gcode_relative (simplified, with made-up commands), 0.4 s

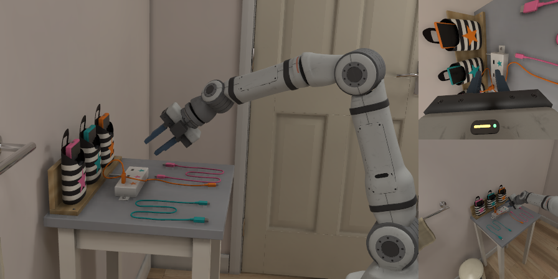R 703 -24 954, 74 17 -65, -61 -23 -76, 31. Base. Camera 48 1290 1409, 34 -90 -28, -93 -36 3

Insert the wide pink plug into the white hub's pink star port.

G91 G1 X1.1 Y-19.8 Z-3.1 A10.3 B4.5 C-10.8 S30.7
